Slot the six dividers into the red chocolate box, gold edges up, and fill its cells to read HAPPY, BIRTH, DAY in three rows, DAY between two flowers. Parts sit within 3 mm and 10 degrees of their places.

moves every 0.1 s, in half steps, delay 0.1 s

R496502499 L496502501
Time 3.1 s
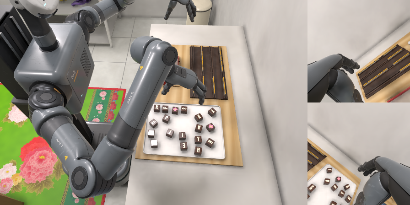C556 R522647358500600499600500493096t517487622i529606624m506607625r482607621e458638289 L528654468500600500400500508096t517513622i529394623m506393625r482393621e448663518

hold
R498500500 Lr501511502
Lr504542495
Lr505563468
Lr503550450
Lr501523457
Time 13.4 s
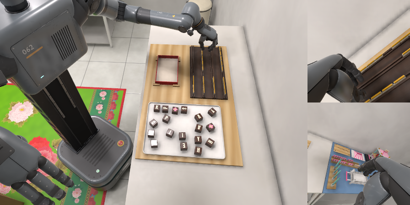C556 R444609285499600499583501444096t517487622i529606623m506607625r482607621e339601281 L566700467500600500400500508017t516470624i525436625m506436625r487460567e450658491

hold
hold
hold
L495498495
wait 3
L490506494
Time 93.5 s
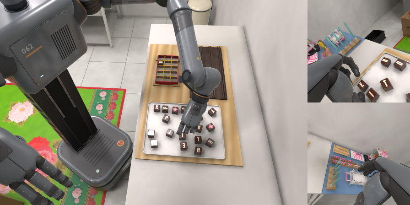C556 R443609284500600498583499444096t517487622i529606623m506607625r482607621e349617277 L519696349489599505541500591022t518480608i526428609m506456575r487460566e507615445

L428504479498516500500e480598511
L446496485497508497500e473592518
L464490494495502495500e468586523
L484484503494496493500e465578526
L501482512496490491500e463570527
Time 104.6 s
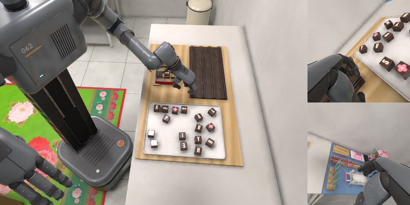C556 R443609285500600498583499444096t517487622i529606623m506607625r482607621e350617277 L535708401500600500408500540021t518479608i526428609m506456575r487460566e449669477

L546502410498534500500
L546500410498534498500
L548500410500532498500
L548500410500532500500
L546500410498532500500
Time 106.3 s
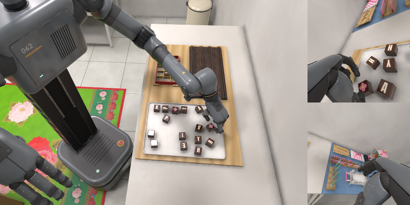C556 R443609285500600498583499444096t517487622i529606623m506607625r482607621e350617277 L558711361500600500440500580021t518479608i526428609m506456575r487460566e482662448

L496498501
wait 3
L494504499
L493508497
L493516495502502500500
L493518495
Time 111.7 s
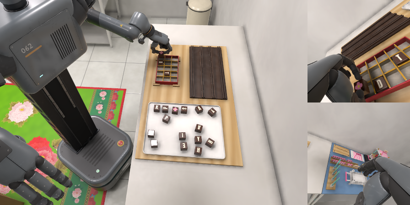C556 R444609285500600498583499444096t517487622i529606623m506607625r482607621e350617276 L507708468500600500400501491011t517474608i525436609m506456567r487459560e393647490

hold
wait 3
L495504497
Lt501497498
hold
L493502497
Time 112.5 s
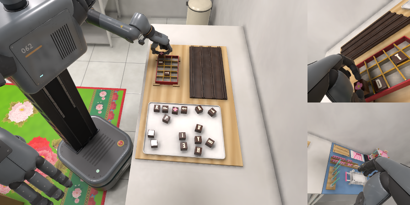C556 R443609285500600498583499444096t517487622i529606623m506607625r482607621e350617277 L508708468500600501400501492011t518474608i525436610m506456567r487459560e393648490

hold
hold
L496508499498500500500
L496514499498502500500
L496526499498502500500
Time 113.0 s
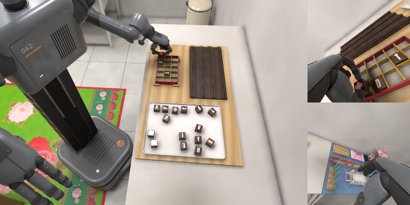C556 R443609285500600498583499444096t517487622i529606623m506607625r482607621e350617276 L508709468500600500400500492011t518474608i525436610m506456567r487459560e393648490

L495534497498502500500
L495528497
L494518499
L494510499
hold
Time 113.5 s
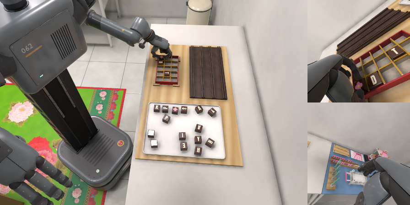C556 R443609285500600498583499444096t517487622i529606623m506607625r482607621e350617276 L508715468500600499400500493011t518474608i525436610m506456567r487459560e393650489

L495502497
hold
Lt501498499i500503499
Lt500499500i500501500
Lt500501500i500499500
Lt500502500i500498500
L494502499t500503500i500497500
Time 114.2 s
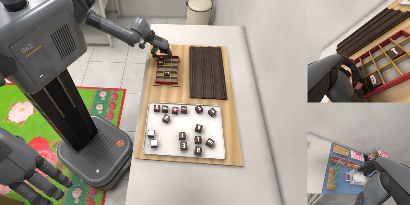C556 R443609285500600498583499444096t517487622i529606623m506607625r482607621e350617276 L508715468500600499400500493012t518474608i526436610m506456567r487459560e393650489

L494496499t500506500i501492500m500500503r500501503
L495488497t500504499i501493499m500500505r500501505
L497476488m500500506
L501468475r500500503
L509476447500502500500i500501500m500500503r500500502e556526512
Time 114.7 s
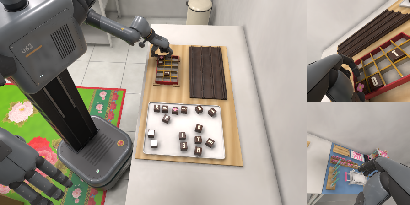C556 R443609285500600498583499444096t517487622i529606623m506607625r482607621e350617276 L508710466500600499400500493021t518480607i526427609m506456573r487460565e394649490

L514490417i500501500e572546501
L521498399500504500500
L523500390
L522502389502504500500
L522504387
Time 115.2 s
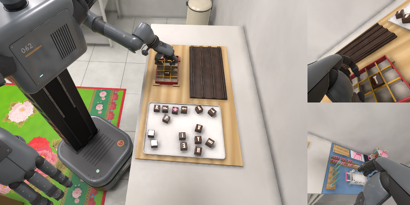C556 R444609285500600498583499444096t517487622i529606623m506607625r482607621e350617277 L515708439500600499400500496021t518480607i526428609m506457575r487460566e409663484

L522504389500504500500
L522502389
L524502388500504500500
L524502388500504500500e595538438
L522502389500504500500
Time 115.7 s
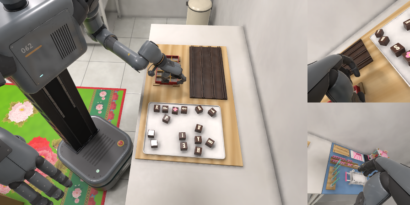C556 R443609285500600498583499444096t517487622i529606623m506607625r482607621e350617277 L521708412500600500400500498021t518480607i526428609m506457575r487460566e429676469

L523502390500504500500
L525502390500504500500
L525500390
L524500388500504498500
L522502389
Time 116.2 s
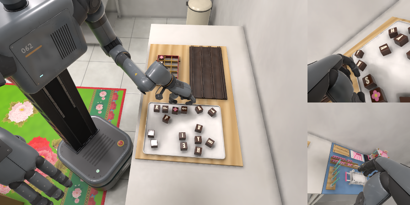C556 R443609285500600498583499444096t517487622i529606623m506607625r482607621e350617277 L529708382500600500400500501021t518480607i526428609m506457575r487460566e447680448

L525502390498504500500
L525500390498504500500e579476429
L524500388500504498500e584466434
L525500392500504498500e582456435
L523502399e570454435
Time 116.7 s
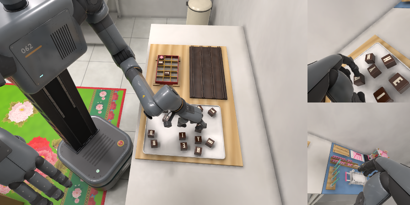C556 R443609285500600498583499444096t517487622i529606623m506607625r482607621e350617277 L537708351500600501400500505021t518480607i526428609m506457575r487460566e465674427

L520506414498502500500e559454442
L511512440498502500500e543464462
L503514469e529476483
L500512490
R492504500 L498508498
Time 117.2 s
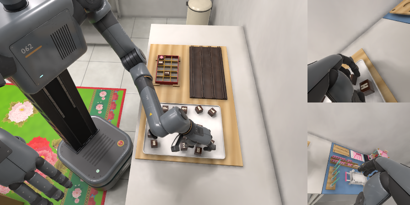C556 R443609284500600498583499444096t517487622i529606623m506607625r482607621e350617277 L541710334500600500400500507021t518480607i526428609m506457575r487460566e473667417

hold
hold
hold
hold
hold
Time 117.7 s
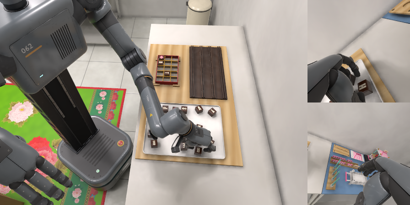C556 R444609285500600498583499444096t517487622i529606623m506607625r482607621e350617276 L541711334500600500400500507021t518480607i526428609m506457575r487460566e473667417

hold
L498500502
hold
L498500502
hold
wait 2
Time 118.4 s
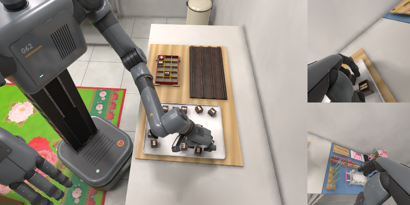C556 R444609285500600498583499444096t517487622i529606623m506607625r482607621e350617276 L541711335500600500400500507021t518480607i526428609m506457575r487460566e473667418

L497504497
L497508497500502500500
L497514497
L499518496502502500500
L497516497
L496510499
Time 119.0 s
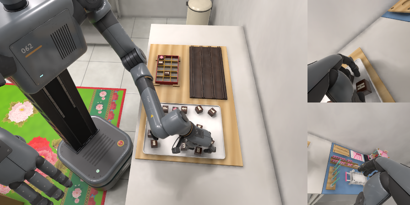C556 R443609285500600498583499444096t517487622i529606623m506607625r482607621e350617276 L542714334500600500400500508021t518480607i526428609m506457575r487460566e473667416

hold
hold
Lt500498500i500503500
Lt500495500i500505500
Li500505500
Li500505500
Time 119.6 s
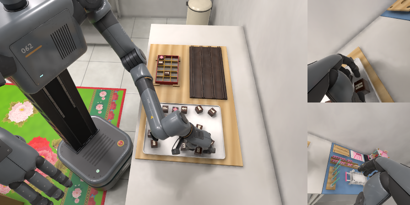C556 R444609285500600498583499444096t517487622i529606623m506607625r482607621e350617276 L541715334500600500400500508016t518477607i526432609m506457575r487460566e473667416

Lt500498500i500505500
Lt500498500i500505500
Li500502500
L498502500t500500499i500502499m500500499
L498502500t500499499m500500497r500500497
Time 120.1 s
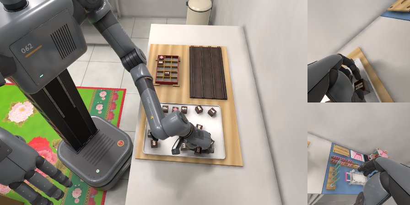C556 R443609285500600498583499444096t517487622i529606623m506607625r482607621e350617276 L541714334500600500400500508012t518474608i525436610m506457575r487460566e473667416

L496494501t500497499i500504498
L496484501m500500497r500500497
L496468501m500500497r500500497
L495456507500502500500
L492460528500510500500m500500497r500499498
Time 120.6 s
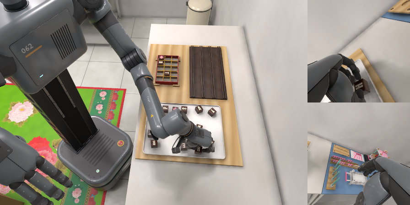C556 R444609285500600498583499444096t517487622i529606623m506607625r482607621e350617276 L541709334500600500400500508011t517474608i525436609m506456570r487460562e473667417

L490476557502518500500
L488488585502526500500e504514602
L486496603500532500500e499512623
L484502612500534500500e490504631
L484502614500534500500
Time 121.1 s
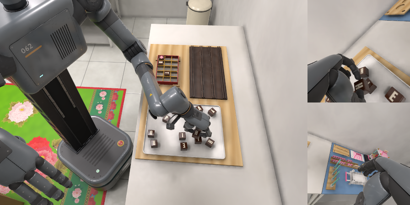C556 R444609285500600498583499444096t517487622i529606623m506607625r482607621e350617276 L539705355500600500405500530011t517474608i525436609m506456568r487459561e471671445

L484500612500536502500
L482500613502536502500
L482500613502534500500
L484502612500534500500
L484502612500536502500
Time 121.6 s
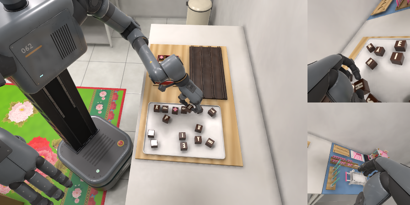C556 R444609285500600498583499444096t517487622i529606623m506607625r482607621e350617277 L535705386501600500419501559011t517474608i525436609m506456568r487459561e461663478

L484500612500536502500
L484500612502534502500
L482502613502534502500
L482502613500536502500
L481502611500536502500
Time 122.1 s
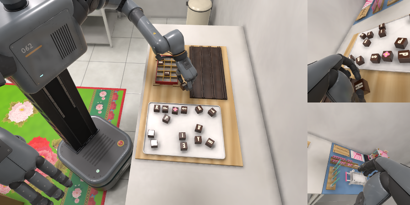C556 R444609285500600498583499444096t517487622i529606623m506607625r482607621e350617277 L532705417500600500443500582011t517474608i525436609m506456568r487459561e453639502

L482502613500534502500e490432531
L482502613500534502500e487468515
L482502613502534502500
L480502613500534502500
L480504605500532502500
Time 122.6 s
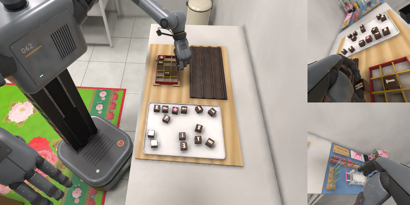C556 R443609285500600498583499444096t517487622i529606623m506607625r482607621e350617277 L529704447501600500473500596011t517474608i525436609m506456568r487459561e444627509

L481508592500528502500
L483514563501520504500
L487518534501512504500
L490516512
L493510504
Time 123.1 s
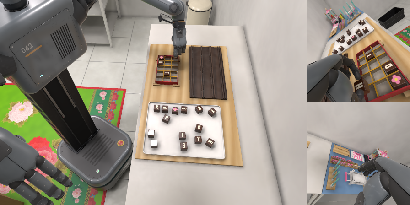C556 R444609285500600498583499444096t517487622i529606623m506607625r482607621e350617277 L526707465500600499491501600011t517474608i525436609m506456568r487459561e442629509

hold
L494502499
hold
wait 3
L493500497
hold
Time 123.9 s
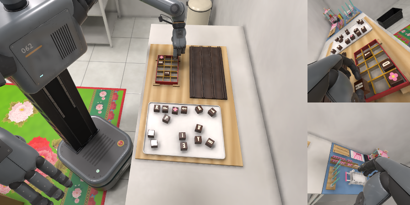C556 R444609285500600498583499444096t517487622i529606623m506607625r482607621e350617277 L526708465500600500491500600011t517474608i525436609m506456568r487459561e442630509

hold
hold
L494504499502500500500
L492512500
L492524500503500497500
L494532501503500497500
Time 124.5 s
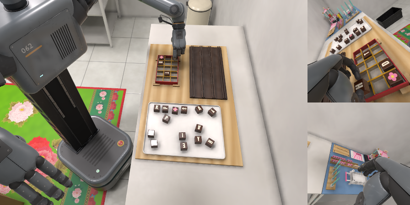C556 R443609285500600498583499444096t517487622i529606623m506607625r482607621e350617277 L526710465500600501491499600011t517474608i525436609m506456568r487459561e442630508

L494528501
L494518499e534512488
L496508499e530510489
hold
hold
